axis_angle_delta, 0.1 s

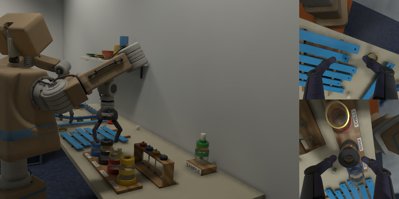R 320 -206 119, 0 0 -100, -77 64 0, 64, tips 0 -41 146, 0 40 146. L 438 256 102, 0 0 -100, 0 100 0, 69, tips 0 43 146, 0 -43 147. Base. Camera -516 -1066 527, 79 59 -18, 61 -79 4

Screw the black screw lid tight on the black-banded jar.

right position: 0.0 0.0 0.0; rotation: 0.00 0.00 1.00 28.5; gripper: 6.5; index: 0.0 0.0 0.0
left position: 0.0 0.0 0.0; gripper: 6.9; thumb: 0.0 0.0 0.0; index: 0.0 0.0 0.0
base: 0.0 0.0 0.0
